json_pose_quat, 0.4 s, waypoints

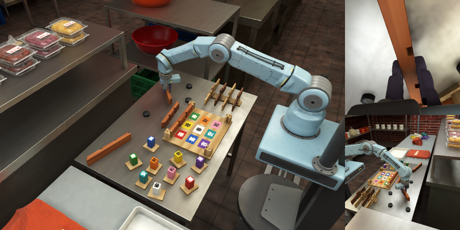R 745 -15 44, -1 0 -100, -75 -66 1, 17. Camera 142 1046 938, 35 -67 -66, -88 -48 3
{"arm": {"position": [0.745, -0.015, 0.044], "rotation": [0.002, 0.912, -0.410, -0.002], "gripper": 0.017}}

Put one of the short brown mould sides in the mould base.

{"arm": {"position": [0.703, 0.028, 0.098], "rotation": [0.001, 0.937, -0.350, -0.002], "gripper": 0.008}}
